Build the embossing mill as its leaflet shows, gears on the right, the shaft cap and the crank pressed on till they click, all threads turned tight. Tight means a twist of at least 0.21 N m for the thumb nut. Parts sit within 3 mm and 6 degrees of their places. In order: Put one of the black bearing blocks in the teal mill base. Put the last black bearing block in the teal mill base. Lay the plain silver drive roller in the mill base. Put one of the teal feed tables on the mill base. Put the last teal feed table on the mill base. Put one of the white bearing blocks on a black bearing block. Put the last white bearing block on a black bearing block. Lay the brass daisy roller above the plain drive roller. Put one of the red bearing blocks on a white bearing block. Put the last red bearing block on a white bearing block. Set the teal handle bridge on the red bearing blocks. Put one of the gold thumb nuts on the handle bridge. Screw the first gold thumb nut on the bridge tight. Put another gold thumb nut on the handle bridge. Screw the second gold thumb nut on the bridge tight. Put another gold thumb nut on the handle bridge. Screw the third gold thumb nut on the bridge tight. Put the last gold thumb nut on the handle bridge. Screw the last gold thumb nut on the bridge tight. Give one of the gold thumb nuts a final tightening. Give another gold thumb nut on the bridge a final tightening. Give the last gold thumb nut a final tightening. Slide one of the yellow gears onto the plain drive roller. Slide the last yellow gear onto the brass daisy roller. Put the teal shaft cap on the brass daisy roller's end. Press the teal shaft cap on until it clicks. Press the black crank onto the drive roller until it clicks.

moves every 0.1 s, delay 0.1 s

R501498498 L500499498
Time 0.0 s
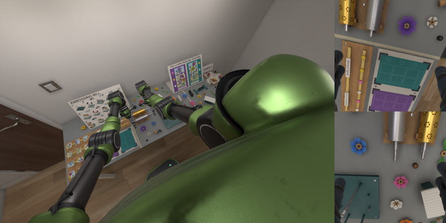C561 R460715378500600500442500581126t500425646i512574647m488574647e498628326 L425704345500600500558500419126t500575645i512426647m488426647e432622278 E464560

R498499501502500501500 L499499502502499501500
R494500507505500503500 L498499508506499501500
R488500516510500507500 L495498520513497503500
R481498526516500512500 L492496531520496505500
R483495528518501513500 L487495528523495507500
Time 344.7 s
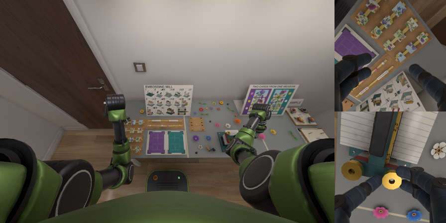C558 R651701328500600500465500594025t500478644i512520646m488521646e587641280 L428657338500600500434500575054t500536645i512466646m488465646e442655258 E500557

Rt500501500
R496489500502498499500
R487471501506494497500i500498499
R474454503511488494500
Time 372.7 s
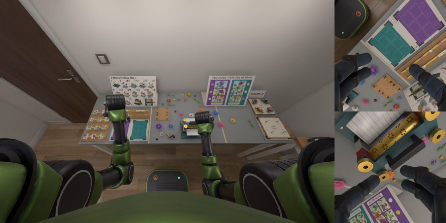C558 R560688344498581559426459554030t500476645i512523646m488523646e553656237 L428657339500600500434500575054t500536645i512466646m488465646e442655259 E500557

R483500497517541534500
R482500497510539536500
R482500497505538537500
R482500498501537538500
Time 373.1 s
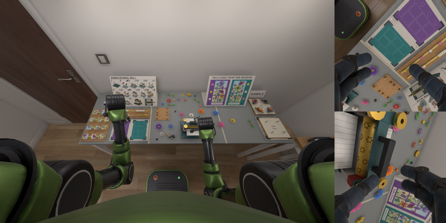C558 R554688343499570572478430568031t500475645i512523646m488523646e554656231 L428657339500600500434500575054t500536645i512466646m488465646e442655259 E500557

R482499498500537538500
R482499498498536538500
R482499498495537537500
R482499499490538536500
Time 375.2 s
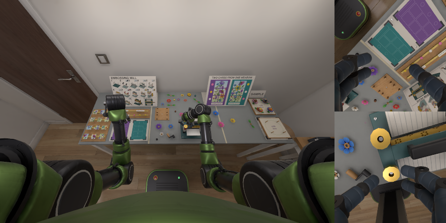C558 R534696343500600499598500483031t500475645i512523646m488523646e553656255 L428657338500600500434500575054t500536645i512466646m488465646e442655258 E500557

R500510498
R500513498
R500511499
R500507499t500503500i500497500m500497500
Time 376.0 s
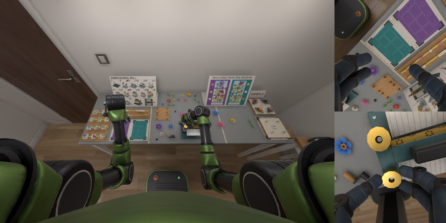C558 R534700342500600500598500483021t500481646i512519646m488519647e553656253 L428657338500600500434500575054t500536645i512466646m488465646e442655258 E500557

Ri500496500
Rt500507498i500497499m500495499
Rt500519492i500489495m500486495
Rt500521491i500487495m500485495
Rt500521490i500486494m500485494
R501499499500501500500t500523489i500484494m500482493
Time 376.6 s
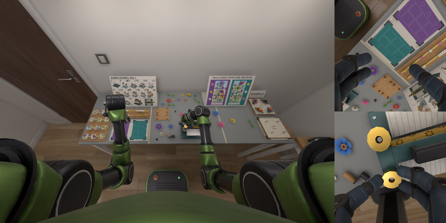C558 R534701342500600500598500483018t500483645i512517646m488518646e553656253 L428657338500600500434500575054t500536645i512466646m488465646e442655258 E500557

R501499499501510500500t500525488i500482493m500480492
R501499498501523500500t500528485i500479491m500477490
R500499498500538500500t500529484i500478490
R500499498500549501500i500480491
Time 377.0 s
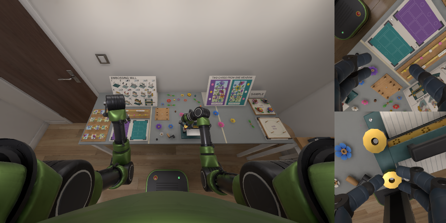C558 R534701342501600500593500463015t500484644i512516645m488516646e553656250 L428657338500600500434500575054t500536645i512466646m488465646e442655258 E500557

R499499498500549501500t500528485
R499499497501543501500
R498499496501529501500
Rm500476490
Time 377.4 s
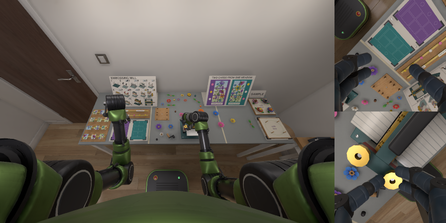C558 R534701343500600501564500423016t500484644i512515645m488518646e553656243 L428657338500600500434500575054t500536645i512466646m488465646e442655258 E500557

hold
hold
Ri500483492m500474488
hold
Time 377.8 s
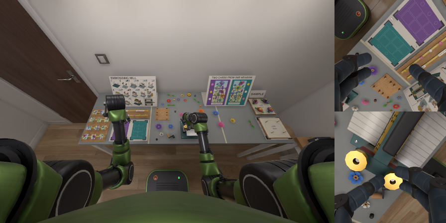C558 R534701343500600501562501421015t500484644i512514645m488519646e553656242 L428657338500600500434500575054t500536645i512466646m488465646e442655257 E500557

R497499495500506500500
R496499495499513500500
R496499495499521500500t500527486
R496499495500525501500
R495499495500522501500i500484492m500476490
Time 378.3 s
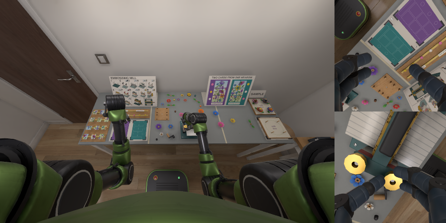C558 R534701343501600500550500413014t500485644i512511644m488519646e552656241 L428657338500600500434500575054t500536645i512466646m488465646e441655257 E500557

R494499495500515501500
Rt500525487i500488494m500477491
hold
hold
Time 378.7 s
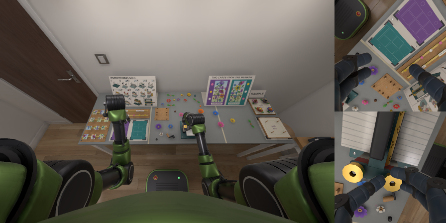C558 R534701343500600501536500407012t500485644i512509644m488520646e552656241 L428657338500600500434500575054t500536645i512466646m488465646e441655257 E500557

Rt500524488i500490495m500477491
Rt500518492i500492496m500483494
R494498495t500506498i500497499m500494499
R496498496t500499500i500501500m500501500
Rt500498500i500502500m500502500
R496498496500499500500t500497500i500503500m500503500
R495499496500490500500t500497500i500504500m500504500
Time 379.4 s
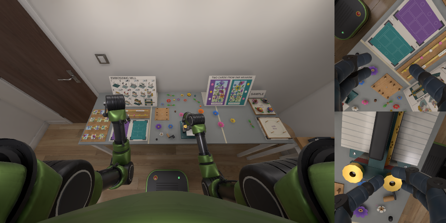C558 R535701343500600501535501406017t500482644i512510645m488522647e553656241 L428657338500600500434500575054t500536645i512466646m488465646e441655258 E500557

R495499496500478500500i500505500m500503500
R495499497499464500500m500501500
R496499497499453500500i500505500m500499500
R496499497499445500500
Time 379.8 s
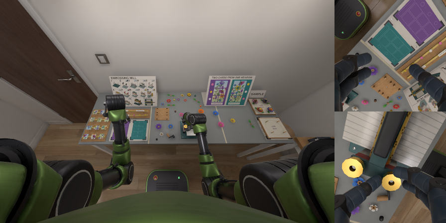C558 R535701343501600500564500423024t500479644i512515644m488525647e553657243 L428657338500600500434500575054t500536645i512466646m488465646e442655258 E500557

R497499497500443501500i500502499
R498499499500449501500t500500499
R499499500500459501500t500501501i500505502m500495500
R500499500500474501500t500502501i500505502
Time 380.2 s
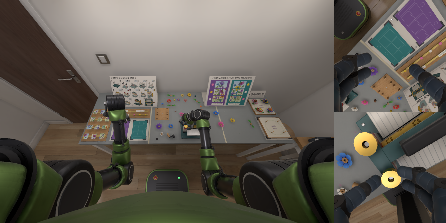C558 R534701342500600501596500472025t500479644i512519645m488523647e553656251 L428657338500600500434500575054t500536645i512466646m488465646e442655258 E500557

Rt500501502m500494500
R500499498499495500500t500503501m500494500
Rt500499500m500499499
R500499499t500510496i500493498m500493497
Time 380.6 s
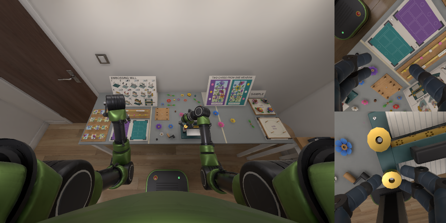C558 R534700342500600500599500483023t500480646i512523646m488518647e553656253 L428657338500600500434500575054t500536645i512466646m488465646e442655258 E500557

Rt500515493i500488496m500489495
hold
Rt500515494i500490497m500487496
Rt500518493i500488497m500485495
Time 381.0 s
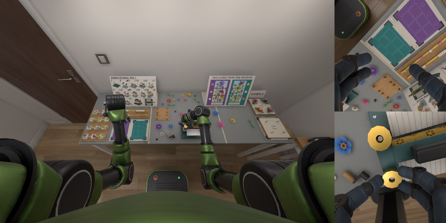C558 R534701342500600500599500484018t500483644i512519645m488517646e553656254 L428657338500600500434500575054t500536645i512466646m488465646e442655258 E500557

R501499500501502500500t500521491i500485496m500483494
R501499500501511500500t500523489i500483494m500480492
R501499499501524500500t500526486i500481492m500478490
R500499498500539500500t500529484i500479491m500476489
R499499498500550501500
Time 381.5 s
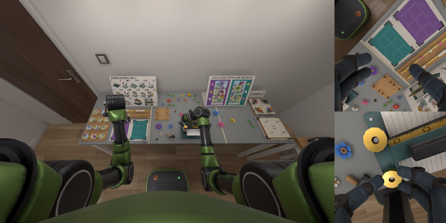C558 R534701342501600500593499464017t500483644i512517645m488516646e553656250 L428657338500600500434500575054t500536645i512466646m488465646e442655258 E500557

R499499498501550501500
R499499497501543501500m500478490
R498499497501529501500
hold
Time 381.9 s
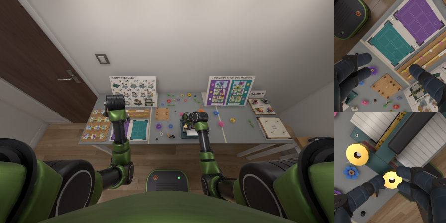C558 R534701342500600500565500424016t500484643i512516645m488517646e553656243 L428657338500600500434500575054t500536645i512466646m488465646e442655258 E500557

R497499495m500475489
R497499495
hold
hold
R496499495500510500500
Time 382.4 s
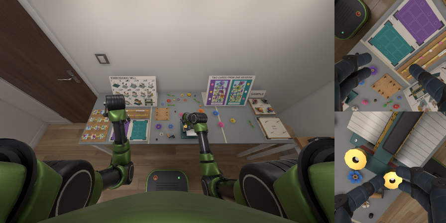C558 R534701342500600501562501422016t500484643i512516645m488517646e553656242 L428657338500600500434500575054t500536645i512466646m488465646e442655258 E500557

R496499495500519500500
R496499495500525501500
R495499496500527501500t500527485m500474488
R495499496500520501500
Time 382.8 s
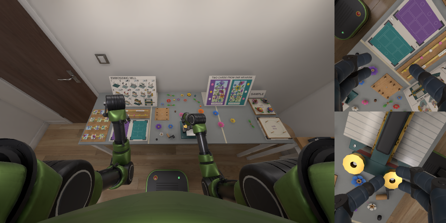C558 R534701342501600501545501411016t500484643i512516645m488517646e553656241 L428657338500600500434500575054t500536645i512466646m488465646e441655257 E500557

R495499496500513501500t500528485m500475489
R494499495
hold
hold
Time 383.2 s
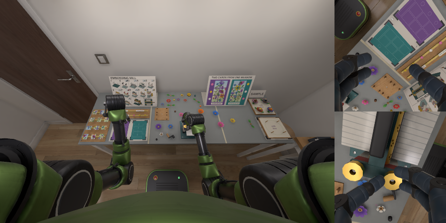C558 R534701343501600501536501407015t500484643i512513644m488518646e552656240 L428657338500600500434500575054t500536645i512466646m488465646e441655258 E500557

hold
R495499496t500515493i500491496m500486495
R498499497t500499500i500499500m500499500
Rt500498500i500502500m500501500
R498499497499499500500t500498500i500503500m500502500
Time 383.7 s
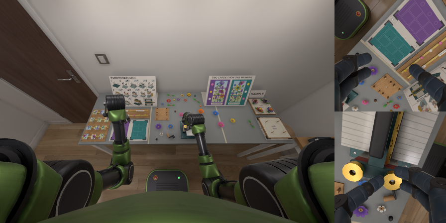C558 R535701343500600501535501406018t500482644i512514645m488520647e553656241 L428657338500600500434500575054t500536645i512466646m488465646e442655258 E500557

R497499497499490500500t500498500i500504500m500503500
R497500497499478500500
R498500498500464500500
R500500499500453500500i500499499
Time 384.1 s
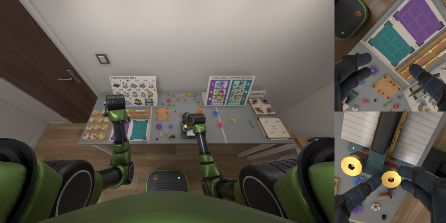C558 R534701342501600500559500419025t500479644i512519645m488523647e553657243 L428657339500600500434500575054t500536645i512466646m488465646e442655258 E500557

R500500499500446500500
R500499500500444501500
R499499500500449501500
R499499499500458501500t500497502i500500502m500496500
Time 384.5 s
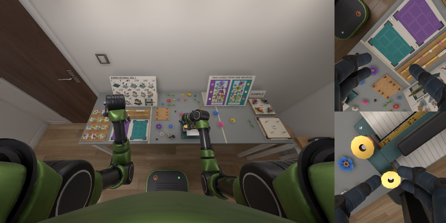C558 R534701342500600500594500466025t500479644i512519645m488523647e553656249 L428657338500600500434500575054t500536645i512466646m488465646e442655258 E500557

R500499499500473500500i500504502m500495500
Rm500495500
R500499499m500495500
R500499499t500506498i500496499m500496499
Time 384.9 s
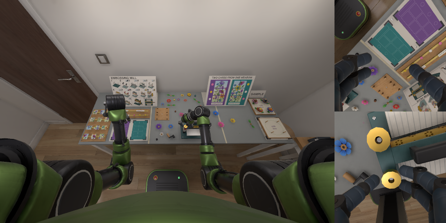C558 R534701342500600500599500483027t500476646i512522646m488518647e553656253 L428657338500600500434500575054t500536645i512466646m488465646e442655258 E500557

Rt500519493i500485496m500487495
Rt500529486i500477491m500478490
Rt500526486i500478491m500478489
Rt500521490i500483493m500481492
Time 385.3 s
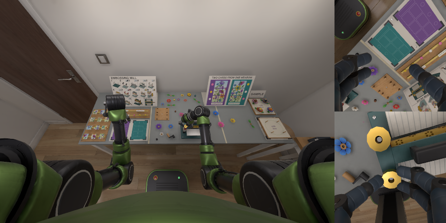C558 R534701342500600500599500483016t500483643i512517645m488515646e553656253 L428657338500600500434500575054t500536645i512466646m488465646e442655258 E500557

Rt500523489i500481492m500479491
R500498499500502501500t500526487i500478491m500477490
R500499499500511501500t500527486i500477490m500476489
R500499498500524501500
R499499498500539500500
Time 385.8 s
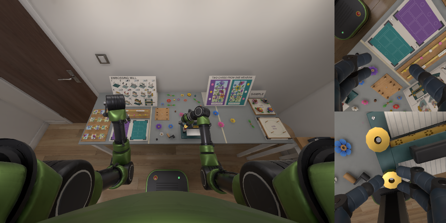C558 R534701342500600500597500474016t500483643i512517645m488516646e553656252 L428657338500600500434500575054t500536645i512466646m488465646e442655258 E500557

R499499497501550500500
R498498498501550500500
R499498500502543501500i500474488m500483492
R500498501501528501500m500488494
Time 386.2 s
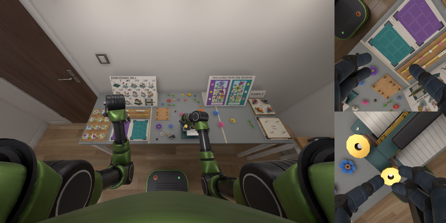C557 R533701342500600499571500429009t500485643i512520646m488501640e553657244 L428657339500600500434500575054t500536645i512466646m488465646e443655259 E500557

Rt500524487m500493496
R504498501501506500500t500522489m500499500
R504498501t500520490i500472488m500500501
Rt500519491i500473488m500501501
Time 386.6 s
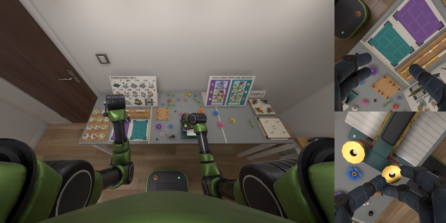C558 R533701342500600500561500421006t500486643i512521647m488496638e554657242 L428657339500600500434500575054t500536645i512466646m488465646e443655258 E500557

Rt500518491i500473489m500502501
R504499500501505500500t500517492i500474489m500502501
R503499500500513500500i500475489m500502501
R503499501500520500500
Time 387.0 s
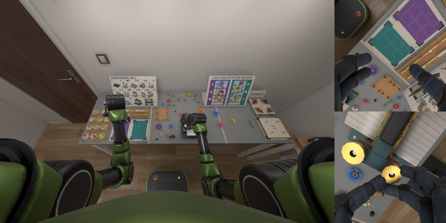C558 R533701342500600500557500418007t500485643i512520646m488497639e554657242 L428657339500600500434500575054t500536645i512466646m488465646e443655258 E500557

R503499501500524500500
R503499501501521500500
R503499500501514499500t500517493m500499500
hold
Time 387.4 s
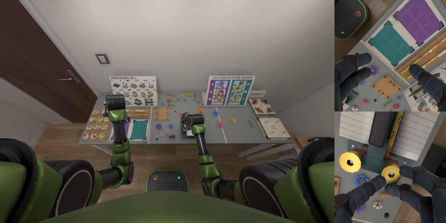C558 R533701342500600500537500407007t500486643i512520646m488498639e554657241 L428657339500600500434500575054t500536645i512466646m488465646e443655259 E500557

hold
R502499499500501500500
Rt500515493
Rt500511495i500481493
R505499499t500504499i500493498
R507499500t500499500i500501500m500501500
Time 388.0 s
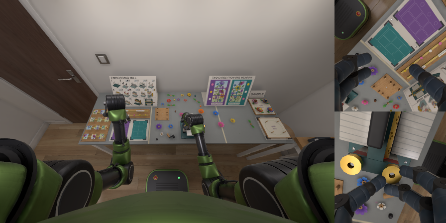C558 R533700342500600501535501406007t500485643i512521647m488497639e554657241 L428657338500600500434500575054t500536645i512466646m488465646e442655258 E500557

Rt500498500i500502500m500503500
R506500500500498499500t500497500i500503500m500504501
R506500500500489499500t500496500i500504500m500506501
R506500499500478499500t500493501i500504500m500520506
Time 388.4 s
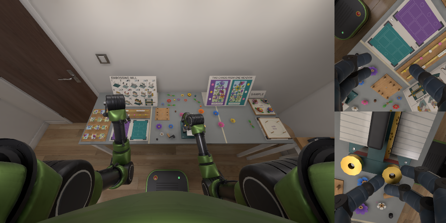C558 R534700343500600501537501407012t500482644i512524647m488498638e554657241 L429657338500600500434500575054t500536645i512466646m488465646e443655258 E500557

R506500499500463499500t500495502m500528508
R506500499500452499500i500499500m500535509
R507499498500445499500t500498501i500497500m500541510
R507499497500443499500m500546509
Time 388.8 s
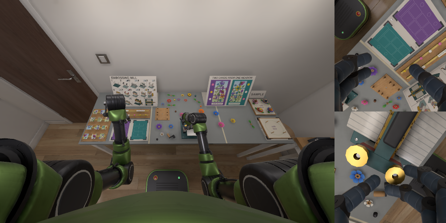C558 R534701343500600500569500428020t500477645i512528647m488499637e554656245 L429657338500600500434500575054t500536645i512466646m488465646e443655258 E500557

R508499497500448500500i500494499m500552510
R509499496500457500500t500504500i500497499m500532512
R510499496500472500500t500505500m500520511
Ri500497499m500518510
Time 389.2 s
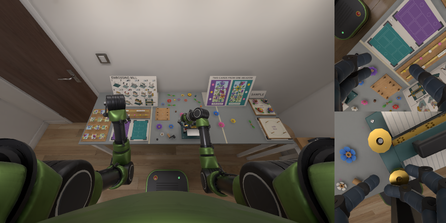C558 R534701342500600501597501477016t500479645i512529647m488496637e554656251 L429657338500600500434500575054t500536645i512466646m488465646e444655257 E500557

R509499497499493499500t500505500m500519510
Rt500505500m500521510
Rt500507497i500493498m500518509
R506498497500499500500t500515493i500485496m500512507
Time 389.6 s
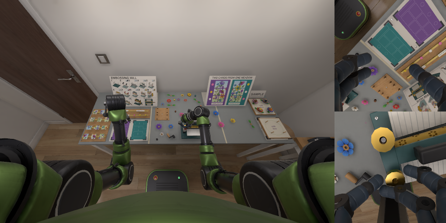C558 R534701342500600501598500483009t500483646i512527647m488491636e554656253 L429657338500600500434500575054t500536645i512466646m488465646e443655258 E500557

R506498497t500517492i500483495m500510506
Rt500509496i500492498m500509507
Rt500514494i500489497m500505506
Rt500515493i500488496m500505505
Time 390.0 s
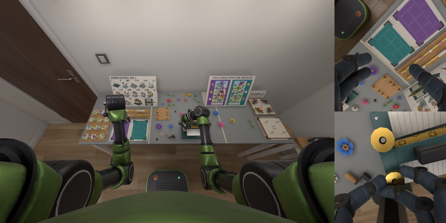C558 R534701342500600501598500483003t500486644i512521646m488490636e554656253 L429657338500600500434500575054t500536645i512466646m488465646e443655258 E500557

Ri500489497
R504499498500501500500t500514494i500491497m500506505
R504499497500510500500t500513495i500492498m500507505
R504499497500523500500t500512495i500493498
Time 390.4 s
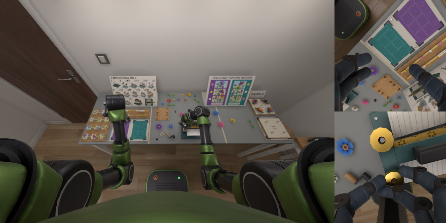C558 R534701342500600501598501480002t500485644i512520646m488489637e554656252 L428657338500600500434500575054t500536645i512466646m488465646e443655258 E500557

R503499497500538500500t500511496m500508506
R502499497500549500500t500511496i500494498
R502500498500549500500t500510496m500509506
R502500498500542500500i500495499
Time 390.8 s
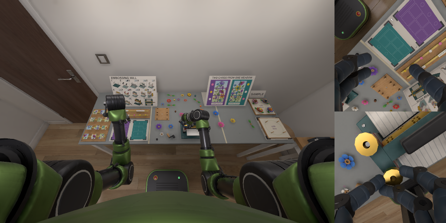C558 R534700343500600500574500433005t500484645i512521646m488491639e553656246 L428657338500600500434500575054t500536645i512466646m488465646e443655258 E500557

R502500498500528500500t500509497i500496499m500509505
Rt500508497
Rm500509505
Rt500507498
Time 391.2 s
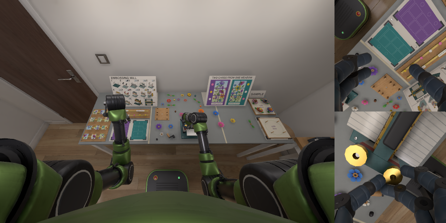C558 R533700342500600500561500421006t500485645i512523646m488493640e553657243 L428657338500600500434500575054t500536645i512466646m488465646e443655258 E500557

Ri500495499
R502501498500500500500
Rt500506498
Rt500505498i500495499m500509505
R503501497500504500500t500504498i500496499m500509505
R502501497500512500500t500503499
